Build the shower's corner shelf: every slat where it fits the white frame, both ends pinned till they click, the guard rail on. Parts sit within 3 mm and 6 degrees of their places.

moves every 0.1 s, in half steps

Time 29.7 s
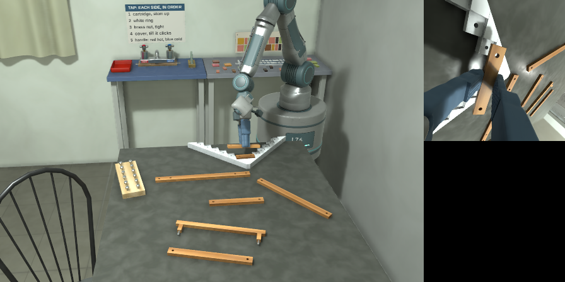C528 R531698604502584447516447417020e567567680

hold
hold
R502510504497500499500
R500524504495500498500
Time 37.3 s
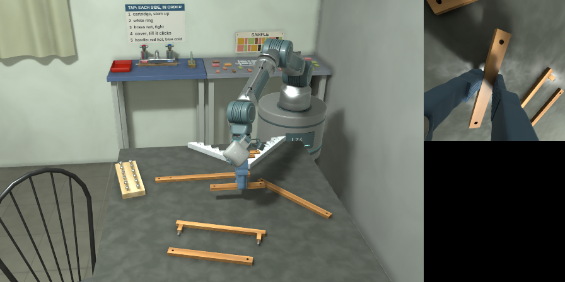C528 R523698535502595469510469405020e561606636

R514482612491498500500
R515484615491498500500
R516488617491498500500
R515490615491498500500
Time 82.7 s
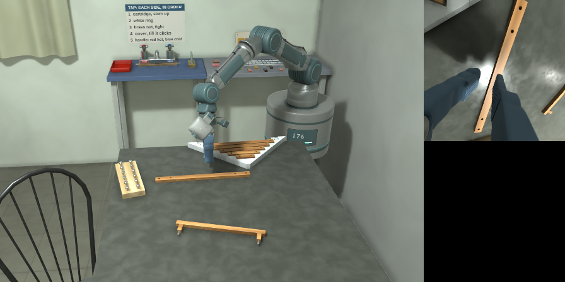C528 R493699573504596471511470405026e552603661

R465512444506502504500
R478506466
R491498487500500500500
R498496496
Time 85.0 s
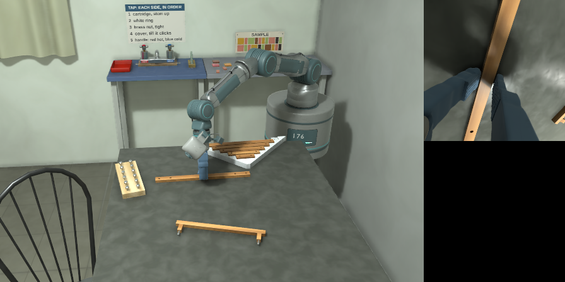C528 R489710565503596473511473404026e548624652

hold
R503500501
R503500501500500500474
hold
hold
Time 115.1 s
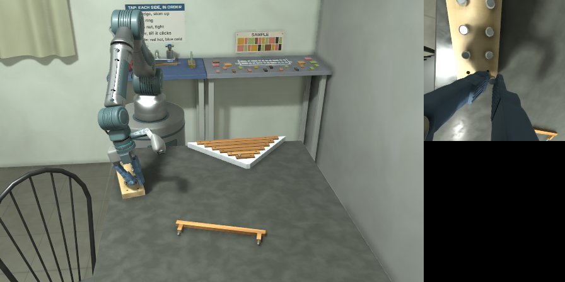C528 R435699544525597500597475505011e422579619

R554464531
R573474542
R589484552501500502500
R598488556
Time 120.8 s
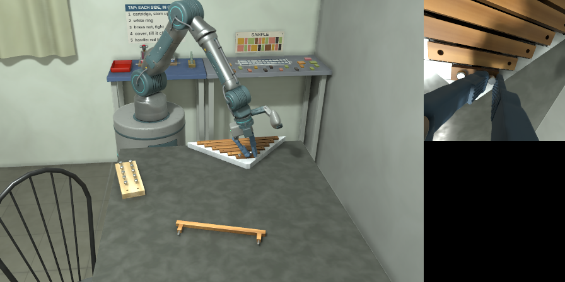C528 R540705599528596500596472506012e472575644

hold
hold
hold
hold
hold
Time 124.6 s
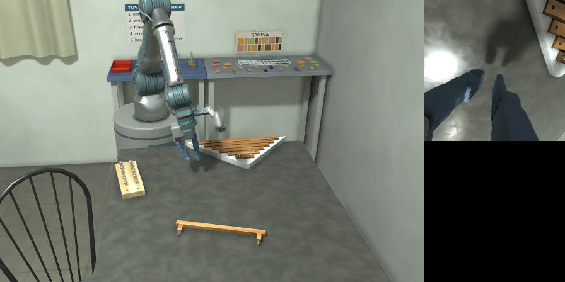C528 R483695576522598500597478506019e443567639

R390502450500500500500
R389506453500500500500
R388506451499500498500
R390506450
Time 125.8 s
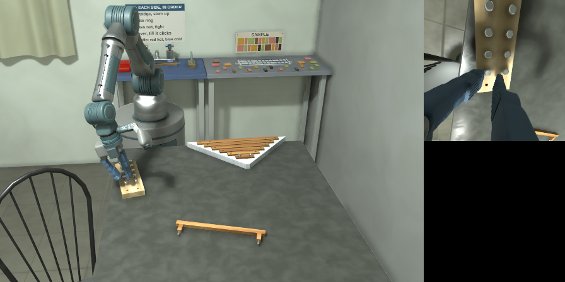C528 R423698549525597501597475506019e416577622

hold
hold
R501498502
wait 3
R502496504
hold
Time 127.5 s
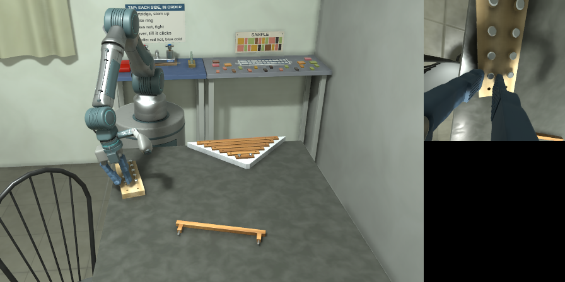C528 R422704549524597501597476506019e416579620

R499518503
hold
hold
R501498502500502500481
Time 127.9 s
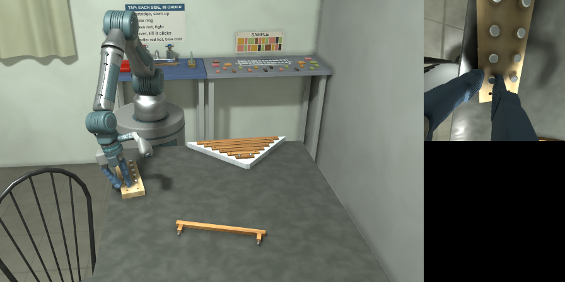C528 R422707549524597500597476506019e416580619

hold
hold
hold
hold
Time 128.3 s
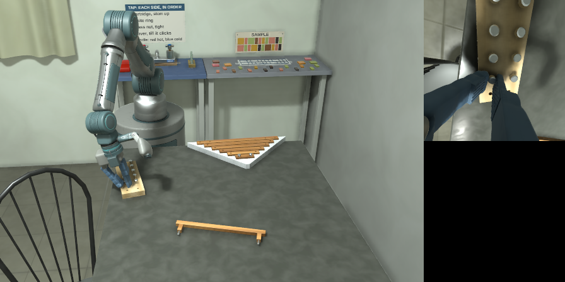C528 R422707549524597500597476505011e416580618

hold
hold
hold
hold
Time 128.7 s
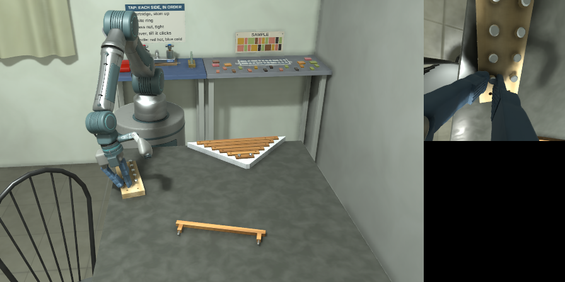C528 R422707549524597500597476505011e416580618

hold
R501490502
R501482502
R502468504
R504456504
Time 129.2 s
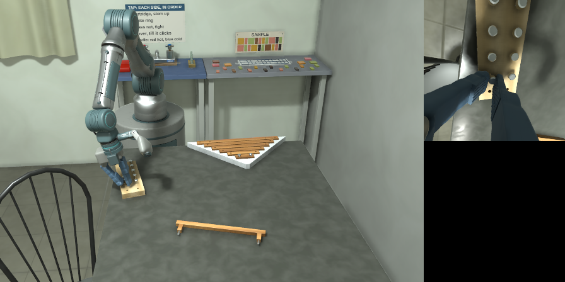C528 R422704549525597500597476505011e416579620

R515450512
R530454520
R557464534
R579474545
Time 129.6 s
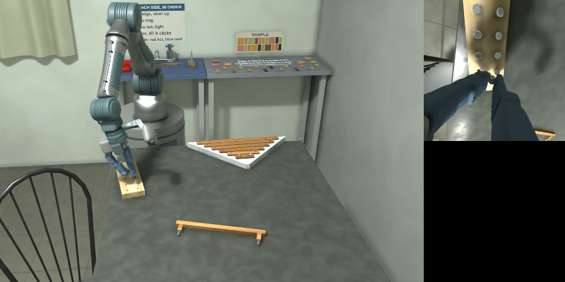C528 R428695552524597500597476505011e420574626

R593484556
R600488561500498500500
R603490562
R606490563501500502500
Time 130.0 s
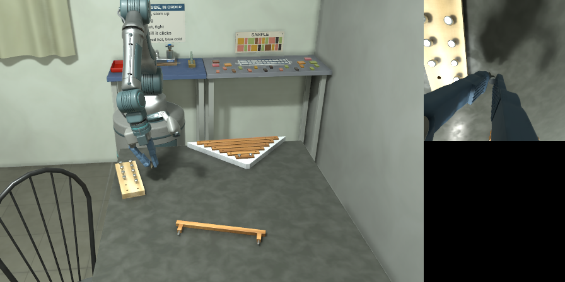C528 R448693563524597500597476506011e428568635

R605492561
R606492563
R603494562500500500500
R603498562
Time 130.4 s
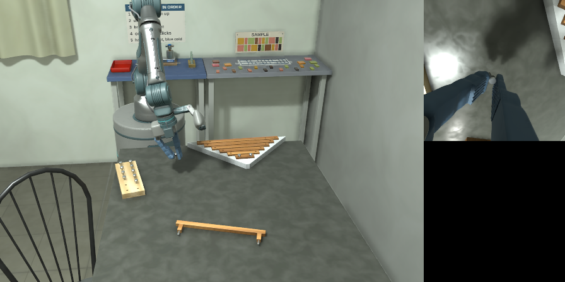C528 R469692575522598500597478505011e437564642

R605502561
R605506561
R605506561500500500500
R605506561
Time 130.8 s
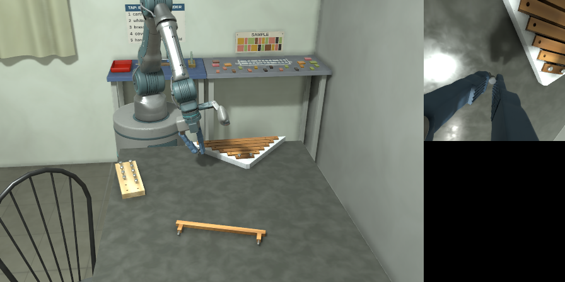C528 R490694587521598500598479505011e445564647

R605506561
R601506559
R592506554500500500500
R582506546
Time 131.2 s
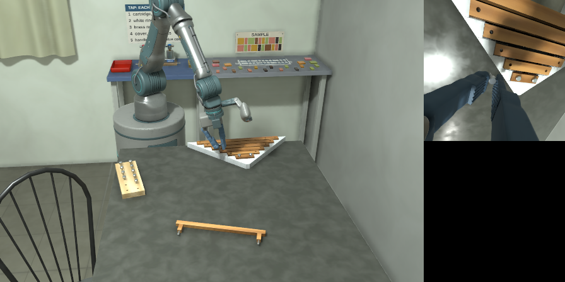C528 R508695598521598500598479505011e454565651

R560504535
R538500521
R514498511
hold
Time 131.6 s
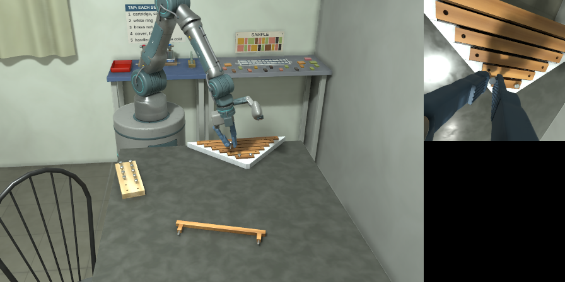C528 R519696604521598500598479505011e459566652

R498498501
hold
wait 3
R496498500
hold
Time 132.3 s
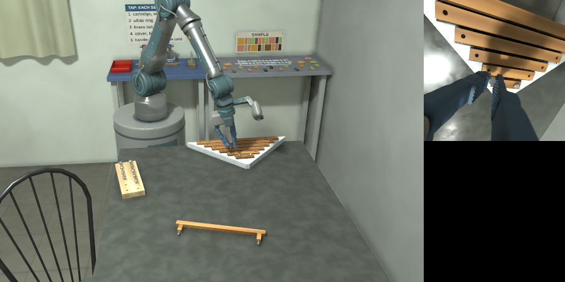C528 R519696604521598500598479505011e459566652

hold
hold
R498500501
R498504501501500497500
R500508500
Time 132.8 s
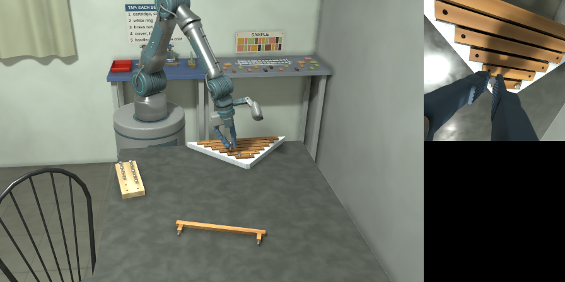C528 R519697604522598501597478505011e459566652

R499510498500500496500
R500510500500500496500
R498510501502500495500
R498508501
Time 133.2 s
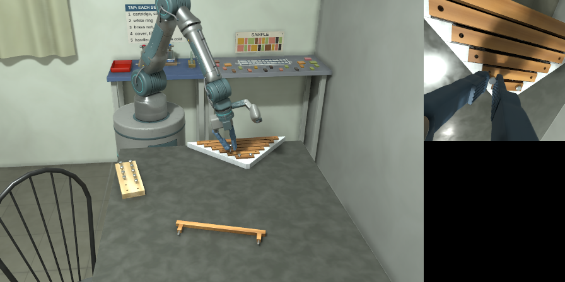C528 R519700604524597501597475505011e460567650

R498508501
R499510503
R499510503
R498510501
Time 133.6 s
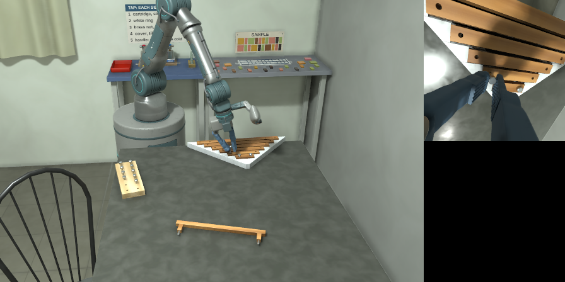C528 R519701604525597501597475505010e460567649

R498498501
hold
hold
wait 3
R498492501
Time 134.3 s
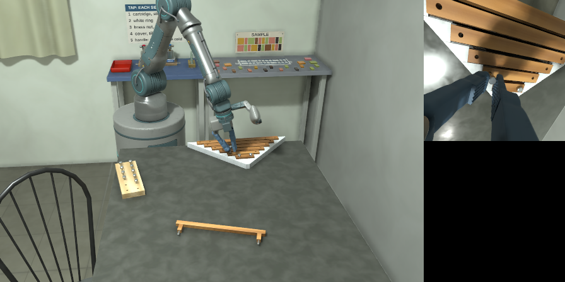C528 R519701604525597501597475505011e460567649

R498486501
R498476501
R498470501
R500472500
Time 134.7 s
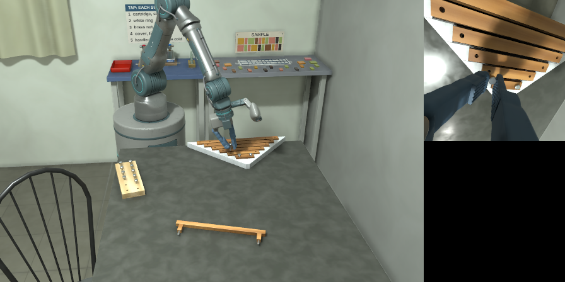C528 R519697604525597501597475505011e458566651

R498480501
R498490501
R498494501
hold
hold
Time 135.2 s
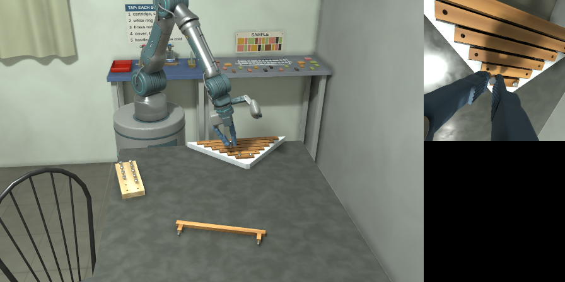C528 R519695604525597501597475505011e457565652

R498500501
R498504501
R498508501
R500510500
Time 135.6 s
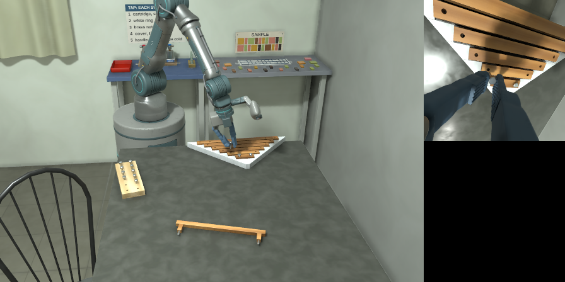C528 R519696604525597501597475505011e458566652

R501510502
R499510503
R499510503
R498510501
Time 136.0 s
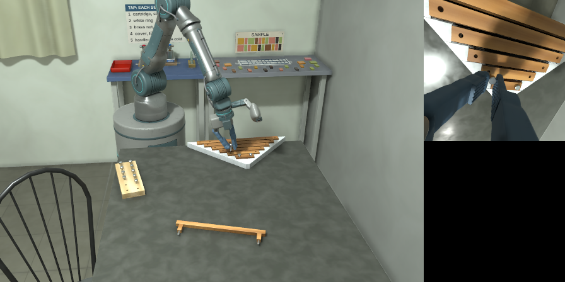C528 R520699604525597501597475505011e459566650

R498510501
R498510501
R498510501
R498510501
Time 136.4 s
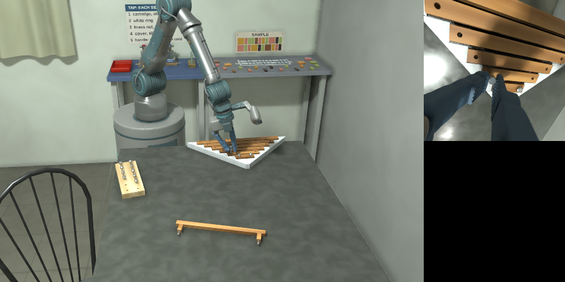C528 R520701604525597501597475505011e460567649

R498508501
hold
hold
hold
R498504501
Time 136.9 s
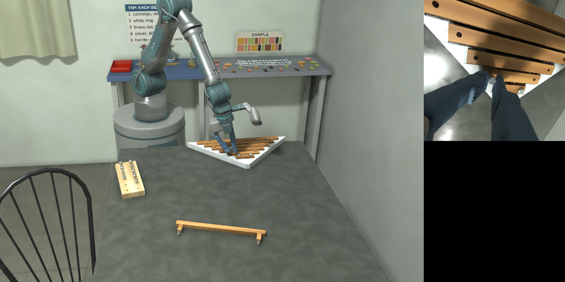C528 R520702604525597501597475505011e461568648

R498510501
R498512501
R497512504
hold
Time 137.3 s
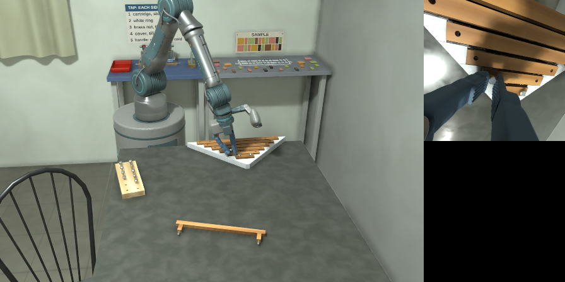C528 R520705604525597501597475505011e462569647

R497502504500498500510
R497500504500498500508
hold
hold
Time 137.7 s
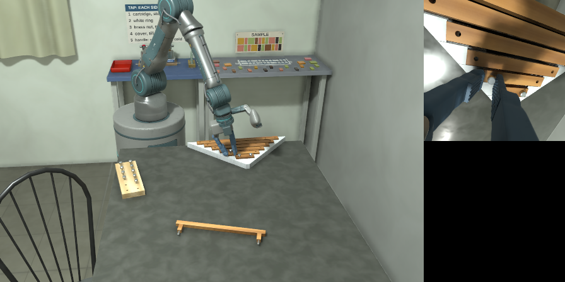C528 R520705604525597501597475506019e462569647

hold
hold
R498486501501500502500
R498472501500500504500
R498464501
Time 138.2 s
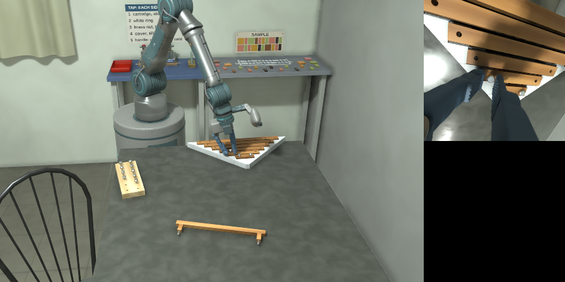C528 R520703604523597502597477506019e461568648

R496468500498500505500
R491478500498500505500
R487486500499500507500
R485496501
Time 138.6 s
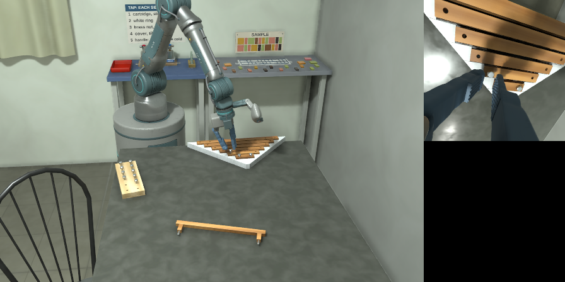C528 R518698604520598501598480506019e460567651

R487502500500500504500
R490510503
R496514502
R500514500
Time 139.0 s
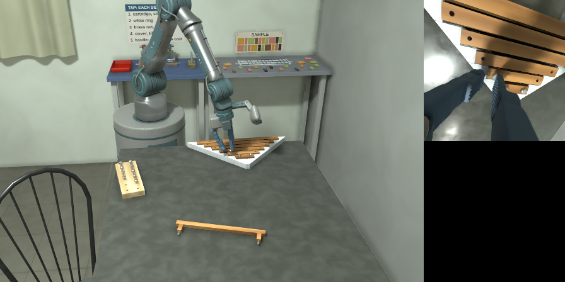C528 R517700604518598501598482506019e460567650

R500514500
R499514503
R497518504
R497516504
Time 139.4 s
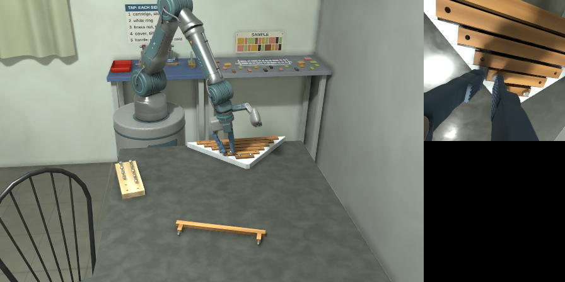C528 R517703604518598501598482506019e462568649

R496512502
hold
hold
R495504503
R491494500
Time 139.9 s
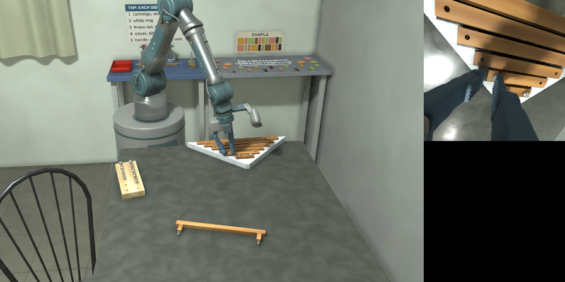C528 R517703604518598501598482506019e462568648

R478482491
R461470480
R437468464499500498500
R419474451
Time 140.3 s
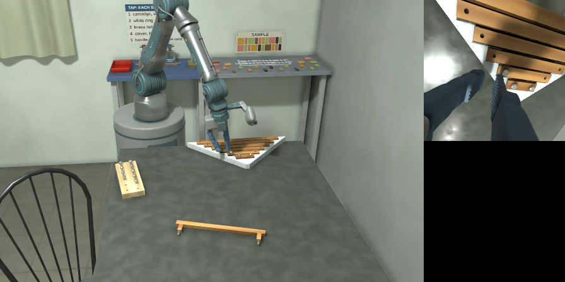C528 R510699600518598501598482506019e457566649

R404482443501502497500
R400488439501500497500
R397490438499500498500
R397490438499500498500
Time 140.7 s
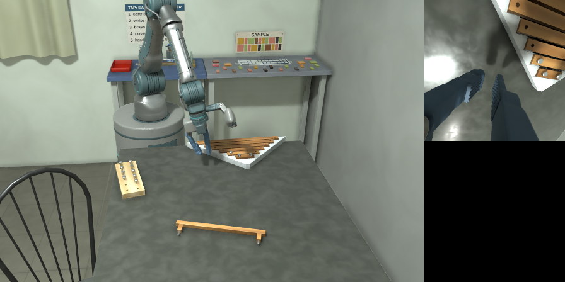C528 R491696588521598501598479506019e447565646

R395492439
R397494438499500498500
R397500438
R397502438499500498500
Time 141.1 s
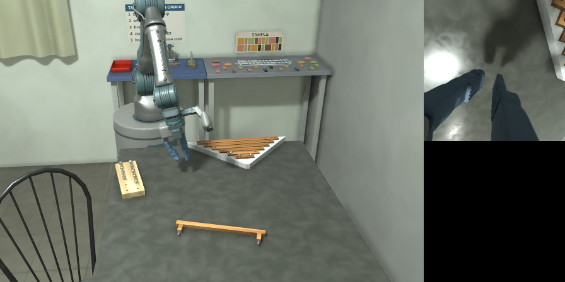C528 R470695575523597501597477506019e438566640

R397506438
R399508437499500498500
R399508437
R400508439
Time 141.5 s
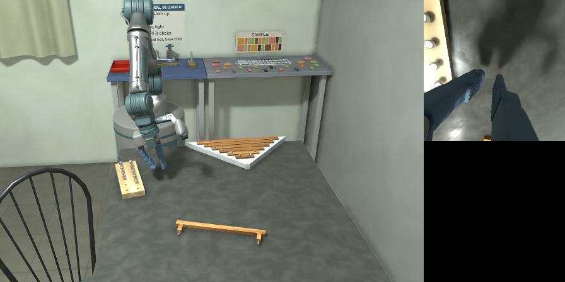C528 R449697563524597501597476506019e429570632

R407506444500500500500
R419506451
R443504466
R465500480498502501500
